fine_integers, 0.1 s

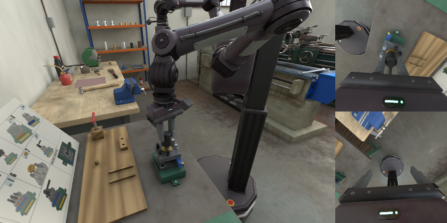R 443 -19 358, 0 0 -100, 0 -100 0, 110. L 225 546 154, 0 0 -100, 54 84 0, 31. Base. Camera 60 961 481, 31 -83 -47, -94 -34 -3
44348,-1946,35789,31392,-4,-27,11000,22536,54626,15367,-8785,-30152,8,3113,0,0,0

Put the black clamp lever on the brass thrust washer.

44324,-1962,35798,31385,-3,-41,11000,22527,54535,14973,-8786,-30164,12,10,1,1,0
